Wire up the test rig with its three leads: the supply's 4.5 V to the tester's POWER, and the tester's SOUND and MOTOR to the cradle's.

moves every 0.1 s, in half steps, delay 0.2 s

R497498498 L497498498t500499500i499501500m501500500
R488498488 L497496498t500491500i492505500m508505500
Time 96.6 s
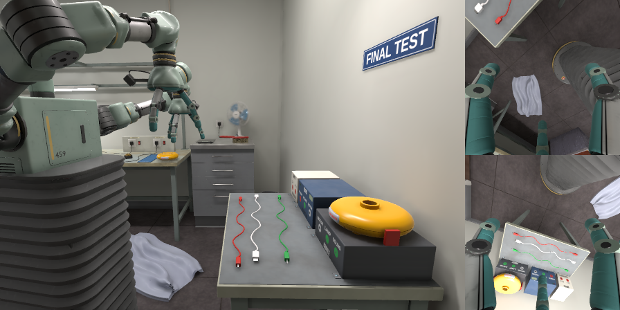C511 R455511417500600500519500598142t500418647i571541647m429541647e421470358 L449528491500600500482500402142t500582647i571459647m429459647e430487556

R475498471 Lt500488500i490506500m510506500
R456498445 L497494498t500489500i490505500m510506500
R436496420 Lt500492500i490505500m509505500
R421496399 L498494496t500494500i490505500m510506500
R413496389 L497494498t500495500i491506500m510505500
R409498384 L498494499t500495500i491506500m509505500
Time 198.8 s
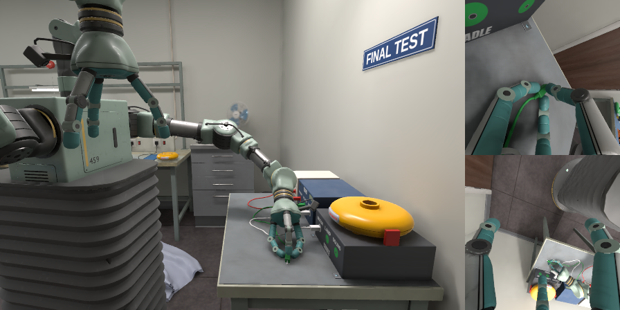C511 R450511349500600500519500598142t500418647i571541647m429541647e413477295 L535595395493559419495419441010t500512647i513496646m486496647e491525481

Lt500495500
L495506501t500499500i498497500m503497500
Lt500493496i488503495m512503495
Lt500486491i479509488m521509488
Lt500480487i473512481m527512481
L496504502
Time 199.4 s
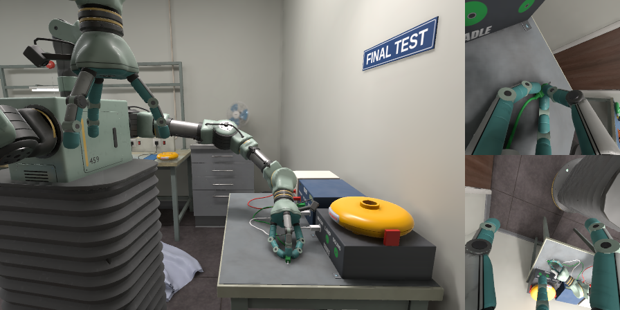C511 R450511349500600500519500598142t500418647i571541647m429541647e413477295 L535595395493559419495419442006t500508646i512497646m488497646e491525480

Lt500482489
Lt500483489i474511482
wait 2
L496498502
L496494502500498500500
L496484502500494500500
L496474502500486500500
L496466502500476500500
L496462500500466500500
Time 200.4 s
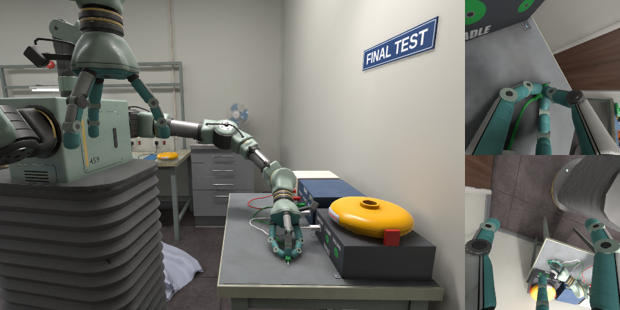C511 R451511349500600500519500598142t500418647i571541647m429541647e413477295 L535594394495559419497419441003t500506645i511497645m488497646e491524482

L494464499498456499500
L496466495498450499500
L497472493497446501500i473510482m527510481
L499474490498444499500
L501478487498442499500
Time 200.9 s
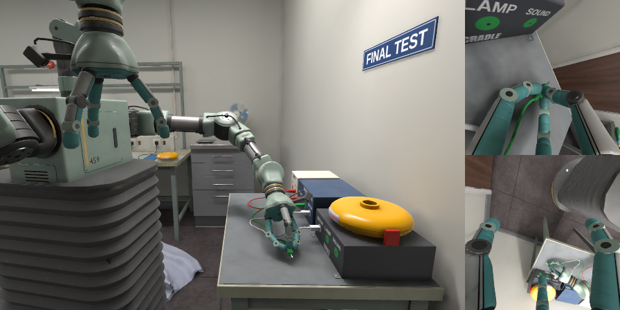C511 R450511349500600500519500598142t500418647i571541647m429541647e413477295 L535588393516558420511419443003t500505645i511497645m488497646e491516489

L504478486498442499500
L506480483498442499500e503488472
L507484481498444499500t500485491m528510481e503496460
L508488479499444497500e504506451
L510492480499444497500e503510441
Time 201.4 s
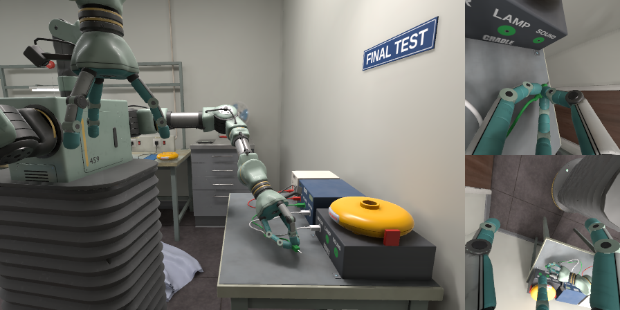C511 R450511349500600500519500598142t500418647i571541647m429541647e413477295 L537584390546557432533418453003t500505644i511496645m488497646e492511487

L510494480499442497500e501514433
L514494480499442497500e499516429
L514496480499442497500e496516418
L516498482499442497500
L518498483499442497500
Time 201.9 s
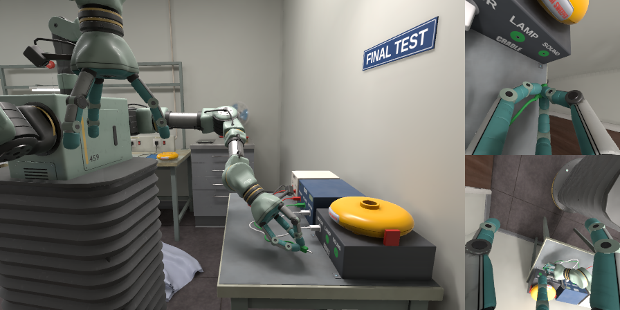C511 R450511349500600500519500598142t500418647i571541647m429541647e413477295 L541584387568556453546417468003t500505644i511496645m488497646e492513475

L518500485499444497500
L520502486499444497500
L519502488499444497500
L520502491499448497500
L518502494499454497500t500487491i472510481m529510480
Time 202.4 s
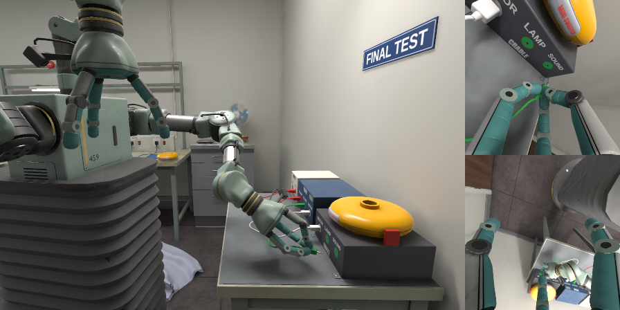C511 R450511349500600500519500598142t500418647i571541647m429541647e414477295 L545585384581555480553416487003t500505644i511496645m488497646e490517459

L514502497501464498500
L510500499501474498500
L507500500500484500500
hold
hold
